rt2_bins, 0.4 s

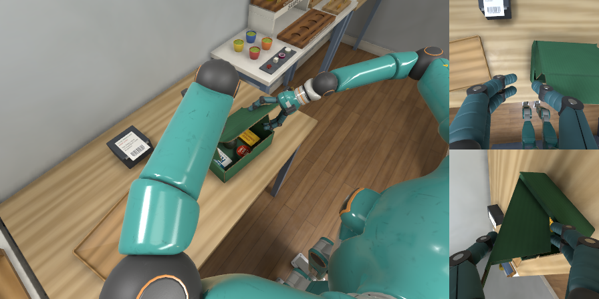R 564 -100 957, 52 59 -62, -48 -40 -78, 86, tips 0 -52 145, 12 51 147, -12 51 146. L 533 169 1098, 28 -1 -96, 0 -100 1, 24, tips 0 21 145, 12 -20 147, -12 -20 146. Base. Camera 240 356 1564, 42 -37 -83, -67 -74 -1

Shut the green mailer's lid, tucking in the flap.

0 128 128 128 128 128 128 71 128 127 129 128 128 128 128 128 128 135 52 125 128 158 127 206 128 128 128 128 128 128 128 128 128 128 128 128
